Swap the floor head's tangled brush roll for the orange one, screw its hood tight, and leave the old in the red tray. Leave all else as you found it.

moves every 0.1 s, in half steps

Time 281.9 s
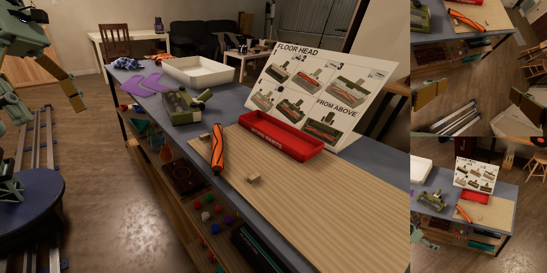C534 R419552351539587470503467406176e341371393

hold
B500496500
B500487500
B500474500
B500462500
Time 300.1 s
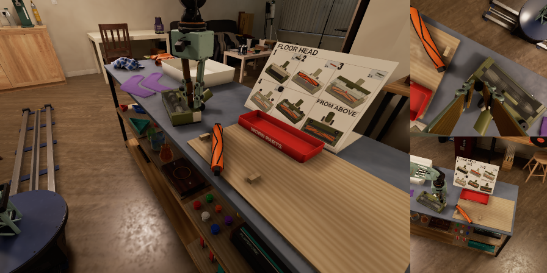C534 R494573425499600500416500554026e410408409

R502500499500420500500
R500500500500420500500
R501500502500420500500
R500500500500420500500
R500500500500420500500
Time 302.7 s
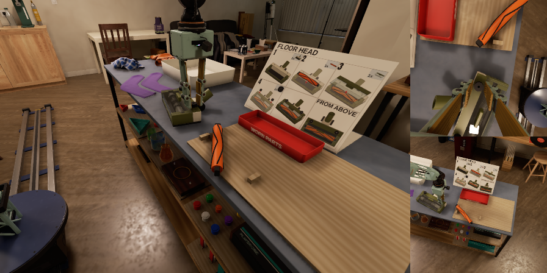C534 R494573425500600500412500452036e409408410

R500500500500580500500
R500500500500580500500
R500500500500578500500
R500500500500578500500
R500500500500580500500
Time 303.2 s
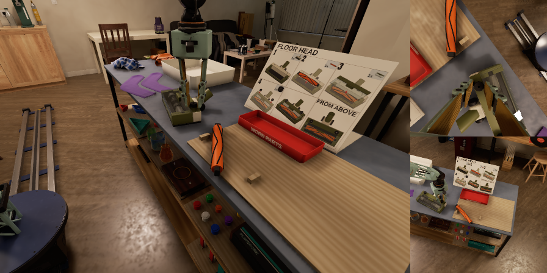C534 R494573425500600500402500519036e410408410

R500500500500580500500
R500500500500580500500
R500500500500580500500
R500500500500580500500
R500500500500578500500
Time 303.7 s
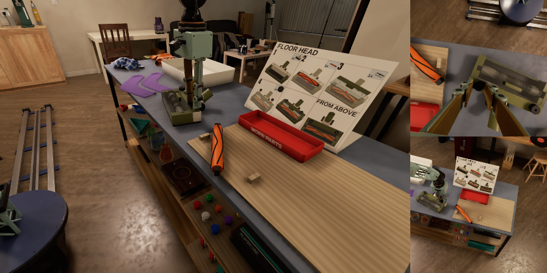C534 R494573425500600500450500587036e410408409

R498500501500578500500
R500500500500580500500
R500500500500580500500
R500500500500580500500
R500500500500580500500
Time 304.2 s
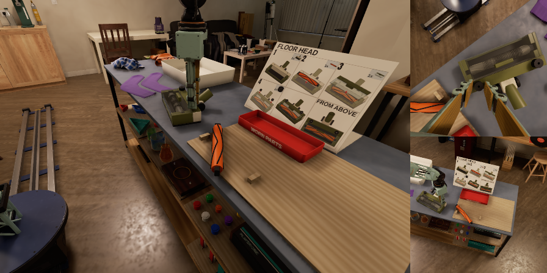C534 R494573425500600500526500597036e410408409

R500500500500578500500
R500500500500580500500
R500500500500580500500
R500500500500578500500
R500500500500580500500
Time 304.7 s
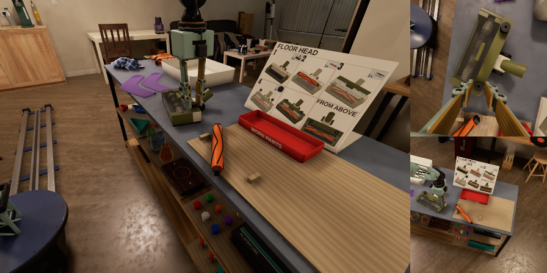C534 R494573425500600500582500558036e410408409

R500500500500580500500
R500500500500578500500
R500500500500578500500
R500500500500580500500
R500500500499580498500
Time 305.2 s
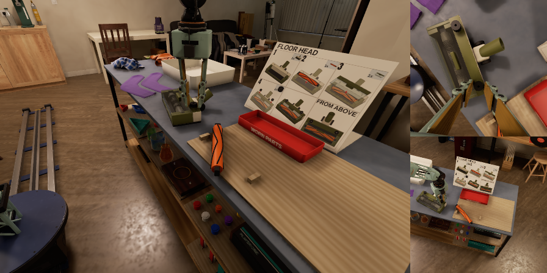C534 R494573425500600500597500477036e410408409

R500500500499580498500
R501500502500580500500
R500500500500578500500
R500500500500578500500
R500500500500566500479
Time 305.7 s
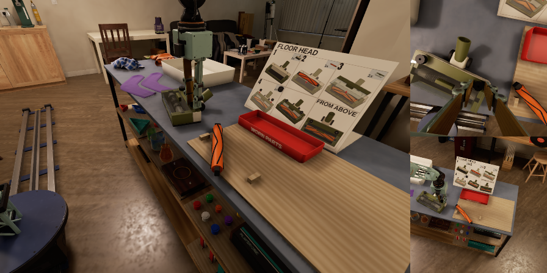C534 R494573425500600500553500415036e409408409

R500500500500536500500
R498500501500514500500
hold
hold
hold
hold
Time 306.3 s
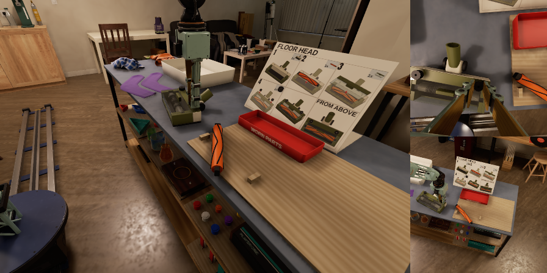C534 R494573425500600500537500407026e409408409

R500500500500464500500
R500498500500430500500
R500498500500420500500
R500500500500420500500
R500500500500420500500
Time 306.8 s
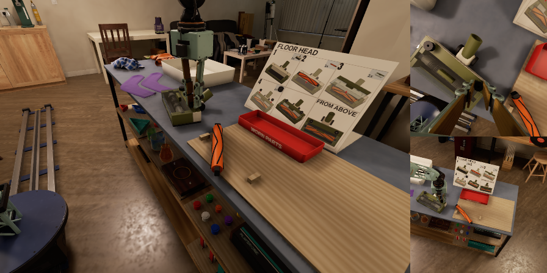C534 R494573425501600500582500443026e409408409

R500498500500422500500
R500498500500420500500
R500500500500420500500
R500500500500420500500
R500498500500420500500
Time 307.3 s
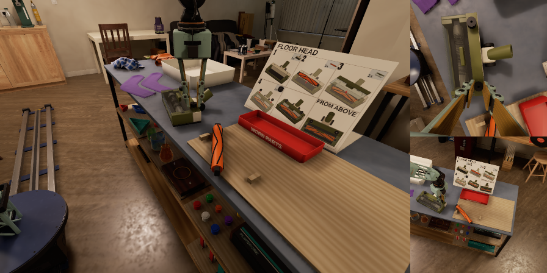C534 R494573425500600501599500517026e409408409

R500500500498420501500
R500500500498422501500
R500500500500420500500
R502498499500420500500
R502498499500420500500
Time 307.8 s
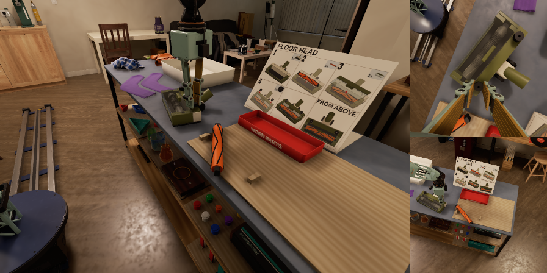C534 R494573425500600501559500581026e410408409

R500500500500420500500
R500500500500420500500
R500500500500420500500
R500498500500420500500
R500500500500420500500
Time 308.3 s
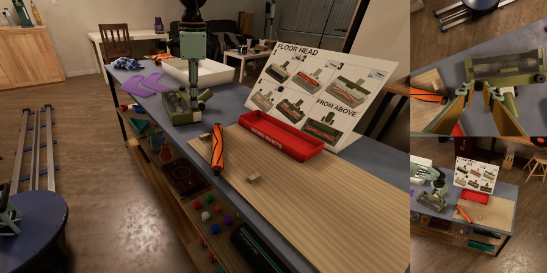C534 R494573425499600500493500600026e410408409

R500500500500420500500
R500500500500420500500
R500498500499422498500
R500500500500420500500
R500500500500420500500
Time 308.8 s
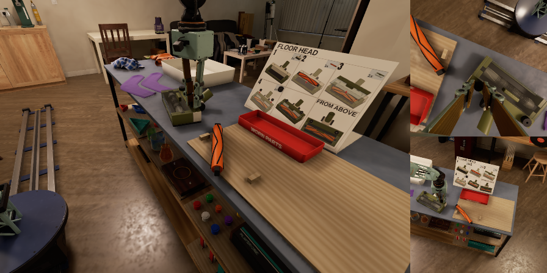C534 R494573425500600500420500560026e410408409

R500500500500420500500
R500498500500420500500
R500498500500420500500
R500500500500420500500
R500500500500420500500
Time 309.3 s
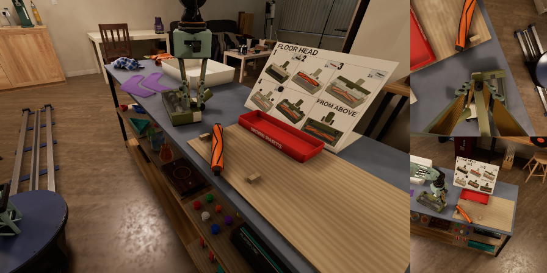C534 R494573425500600500401500487026e410408409

R500498500500420500500
R500500500500420500500
R500500500500422500500
R500500500500422500500
R500500500500420500500
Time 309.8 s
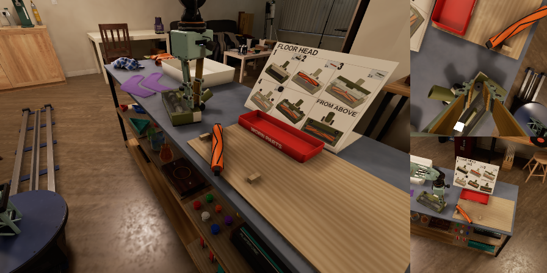C534 R494573425500600500438500422026e409408409

R500500500500420500500
R500500500500420500500
R500500500500430500510
R500500500500462500500
R500500500500490500500
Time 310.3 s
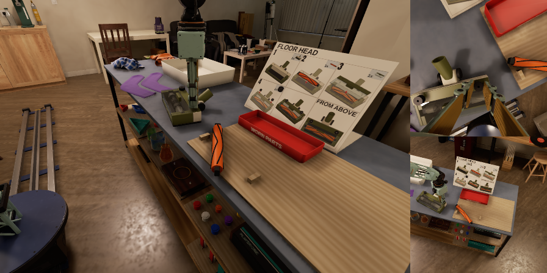C534 R494573425500600500497500400036e409408410

hold
hold
hold
R500500500500534500500
R500500500500568500500
R500500500500580500500
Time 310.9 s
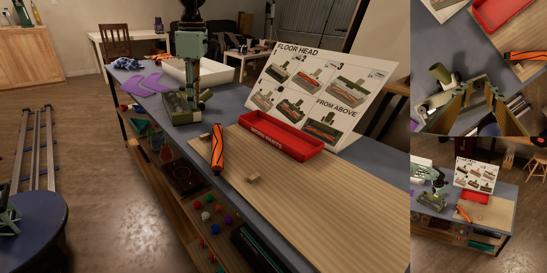C534 R494573425500600500472500404036e409408410

R500500500500582500500
R500500500500580500500
R500500500500580500500
R500500500500580500500
R500500500500580500500
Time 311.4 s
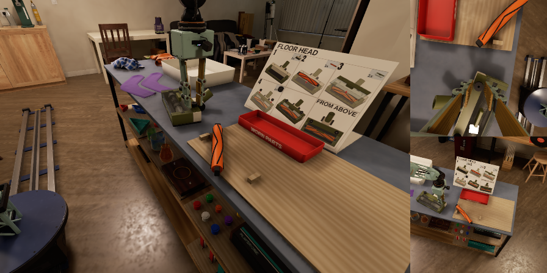C534 R494573425500600500412500452036e410408410

R500500500500578500500
R500500500500578500500
R500500500500580500500
R500500500500580500500
R500500500500578500500
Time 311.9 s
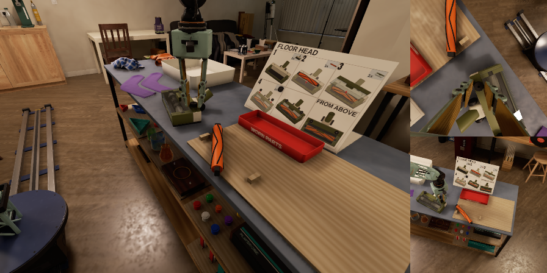C534 R494573425500600500402500519036e410408409

R500500500500580500500
R500500500500580500500
R500500500500580500500
R498500501500578500500
R498500501500578500500
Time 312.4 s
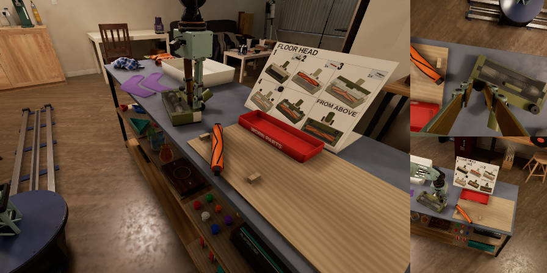C534 R494573425500600500443500582036e410408409

R500500500500580500500
R502500499500580500500
R500500500500580500500
R500500500500580500500
R500500500500578500500
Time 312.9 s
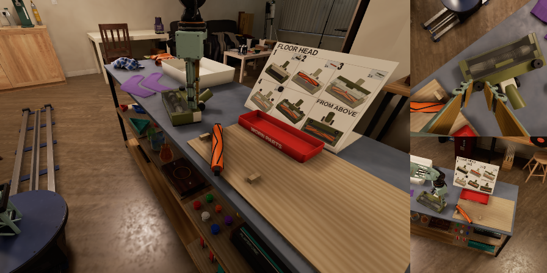C534 R494573425500600500525500597036e409408409

R500500500500578500500
R500500500500580500500
R500500500500580500500
R500500500500580500500
R500500500500580500500
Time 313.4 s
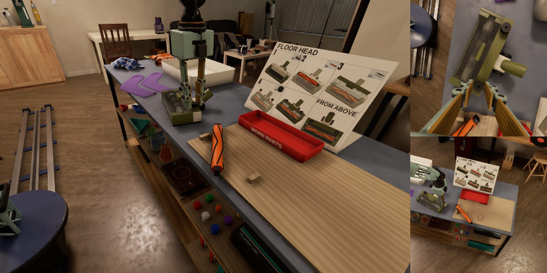C534 R494573425500600500585500552036e409408409

R500500500500580500500
R500500500500578500500
R500500500500578500500
R500500500500580500500
R500500500500580500500
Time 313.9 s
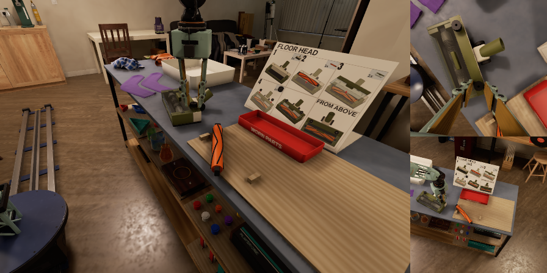C534 R494573425500600500597500477036e409408409

R500500500500580500500
R500500500500580500500
R500500500500578500500
R501500502500578500500
R501500502500566500480
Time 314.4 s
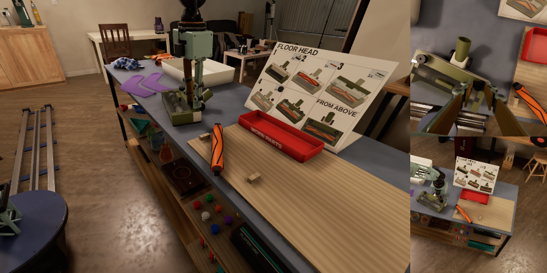C534 R494573425500600500554500416036e410408409

R500500500500536500500
R499500498499512498500
hold
R500500500500500500500
hold
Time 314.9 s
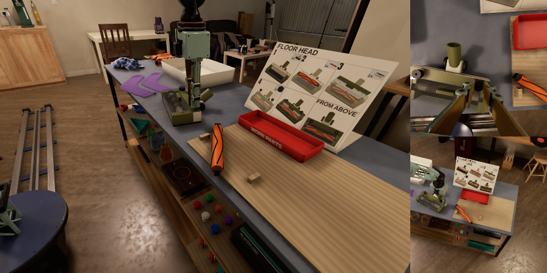C534 R494573425501600500538500408025e409408409

hold
hold
hold
R500500500500468500500
R500500500500434500500
R500500500500422500500
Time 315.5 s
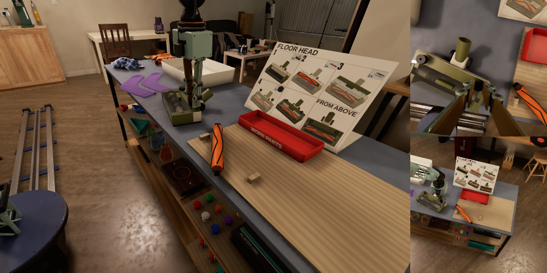C534 R494573425501600500566500425025e409408409

R500500500500420500500
R500500500500420500500
R499500498500420500500
R499500498498420501500
R500500500498420501500
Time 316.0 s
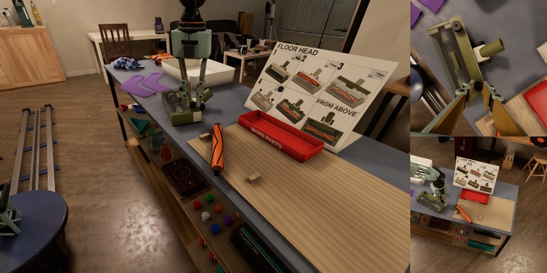C534 R494573425500600500600500493025e409408409

R500500500500418500500
R500500500500418500500
R499500498500420500500
R500500500500420500500
R500500500500420500500
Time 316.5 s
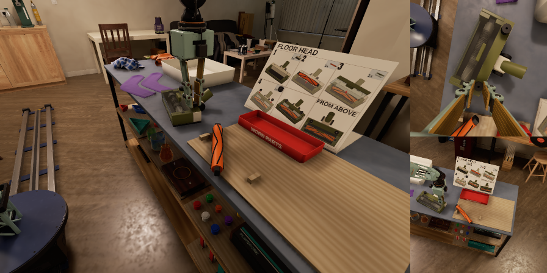C534 R494573425499600501575500566025e410408409

R500500500498420501500
R499500498499420498500
R500500500499420498500
R500500500500420500500
R500500500500420500500
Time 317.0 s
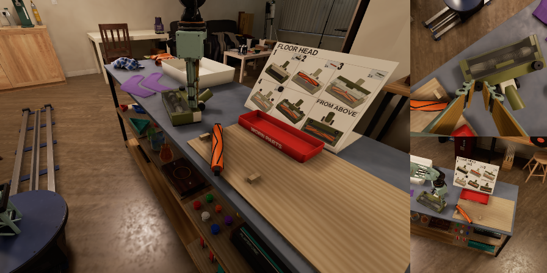C534 R494573425500600500507500600025e409408409

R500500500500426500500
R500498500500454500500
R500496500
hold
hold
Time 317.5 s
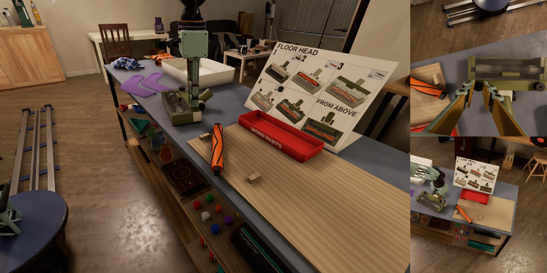C534 R494572425500600500479500598025e409408409

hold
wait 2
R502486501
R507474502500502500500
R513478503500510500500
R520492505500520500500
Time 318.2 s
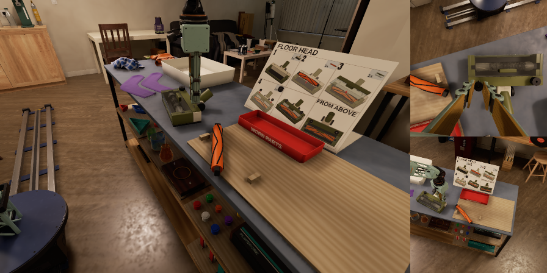C534 R496569425500600500485500599026e408406409

R527500507500530500500
R534500510500534500500
R538504511500536500500
R538504511499536498500
R536504509501536498500
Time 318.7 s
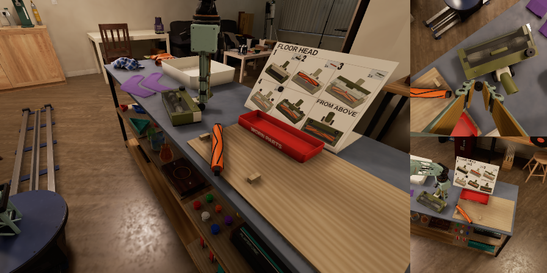C534 R506569428499600500518501598025e413414411

R534508510501536498500
R529512507499536498500
R522516507499536498500
R520522505501536496500
R516530504501534498500
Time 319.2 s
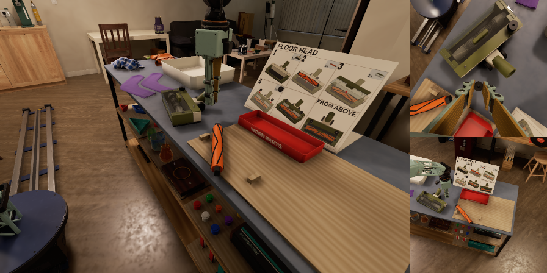C534 R513573430499600500551500586025e417421412

R511538503499534498500
R506540500499536498500
R500540500499534498500
R500540500501530498500
R501530502501520498500
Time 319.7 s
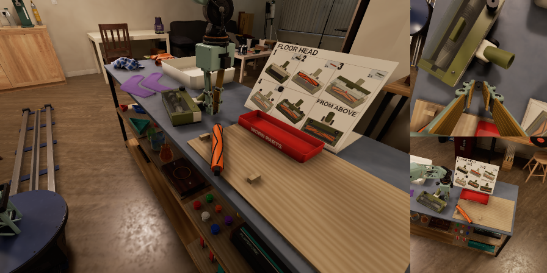C534 R514584430500600500575500566025e421429412

R500518500500510500500
R500514500500504500500
R500514500500502500517
hold
R500502500
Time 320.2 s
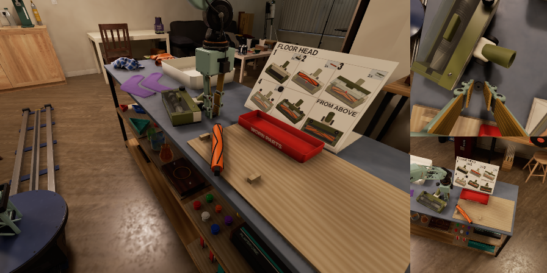C534 R514587430500600500577500563038e422431412

hold
hold
hold
R500484500
R500462500
R498432501
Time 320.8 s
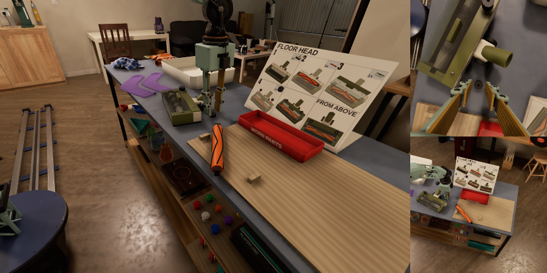C534 R514582430500600500577500564042e420429412

R495412505500500500496
R481408522500498500500
R464422543500496500500
R444454562499492502500
R433478575499490504500
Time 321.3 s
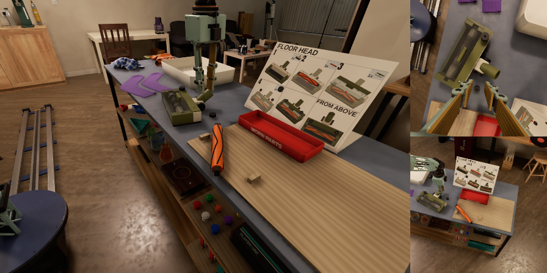C534 R504563441501600501574498567038e410411416

R431492582499488504500
R429492583499488504500
R428492581499488502500
R431494578501488502500
R439494568501490504500
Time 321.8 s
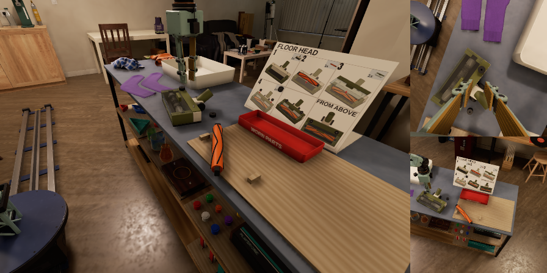C534 R485561463501600500566499575038e399402430

R451494556501492504500
R468498537501494504500
R484498519
R495502505503498503500
hold
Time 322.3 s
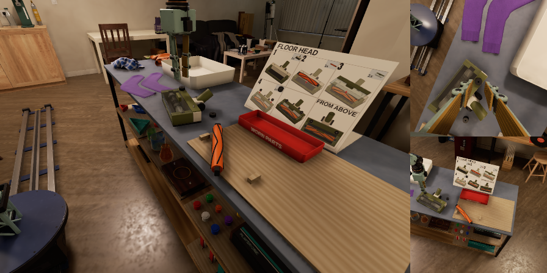C534 R479560470500600500563500577038e395399435

hold
hold
hold
hold
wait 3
R500512500
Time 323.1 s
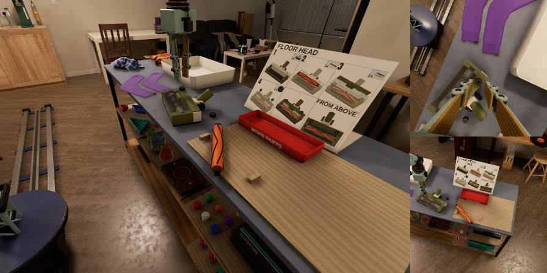C534 R479560470500600500563500577038e396399435

R500526500
R500544500499498498500
R500550500499498498500
R498544501
R500532500
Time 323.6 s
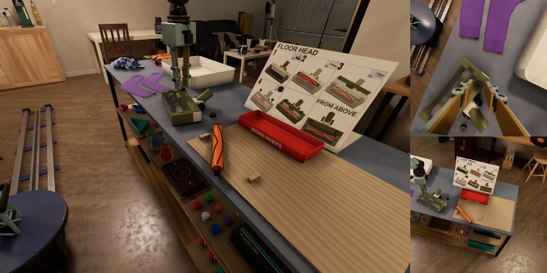C534 R479572470500600500563500578038e400405437

R500518500
R500512500
hold
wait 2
R500500500500500500478
hold
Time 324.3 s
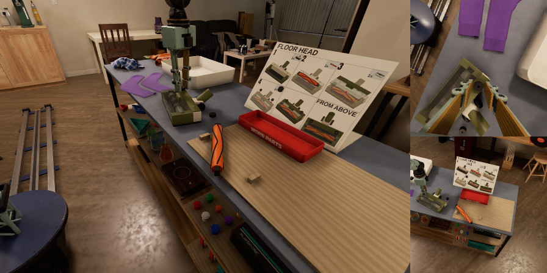C534 R479574470500600500563500578038e401407437

hold
hold
hold
hold
hold
hold
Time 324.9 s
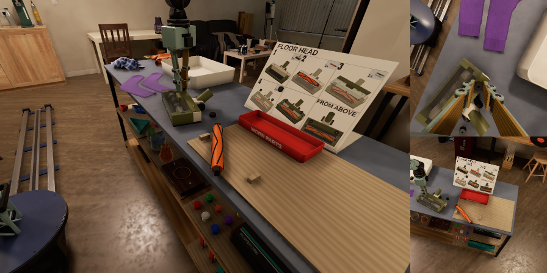C534 R479574470500600500563500578026e401407437

R500500500500466500500
R500500500500432500500
R500500500500420500500
R500500500500420500500
R500500500500420500500
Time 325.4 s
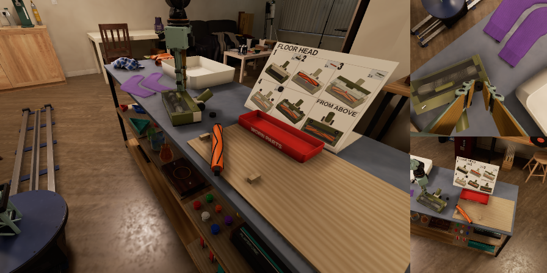C534 R479574470500600500511500599026e401407437

R500500500500422500500
R500500500500422500500
R500500500500422500500
R500500500500422500500
R500500500500420500500
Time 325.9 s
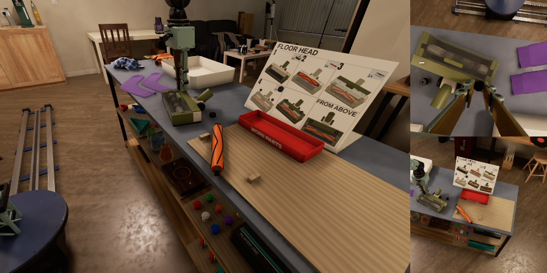C534 R479574470500600500439500579026e401407437

R500500500500420500500
R500500500500420500500
R500500500500422500500
R500500500500422500500
R500500500500422500500
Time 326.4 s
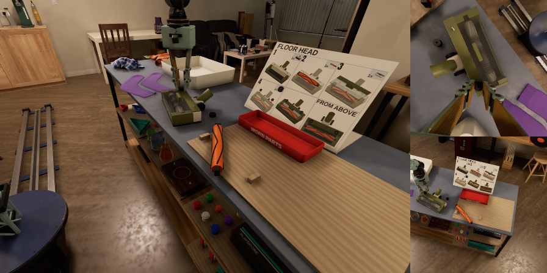C534 R479574470500600500401500514026e400407437

R500500500500420500500
R500500500500420500500
R500500500500420500500
R500500500498420501500
R500500500498422501500
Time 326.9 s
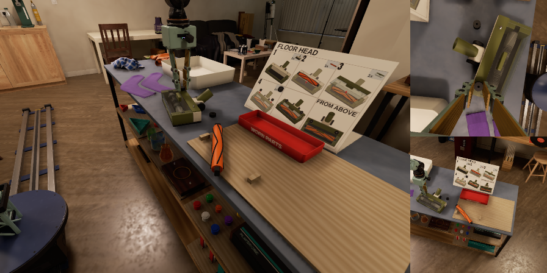C534 R479574470500600500419500441026e400407437

R500500500500422500500
R500500500501420502500
R500500500500420500500
R500500500499422498500
R500500500499422498500
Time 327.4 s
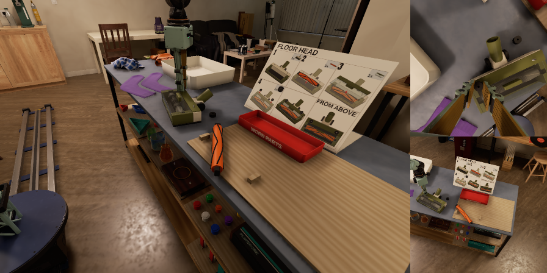C534 R479574470500600500483500401026e400407437

R500500500500426500510
R500500500499456502500
R500500500499486502500
hold
hold
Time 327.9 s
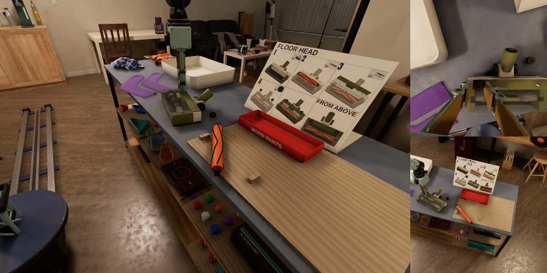C534 R479574470500600500519500402036e401407437

hold
hold
hold
R500500500500534500500
R500500500499570498500
R500500500499582498500
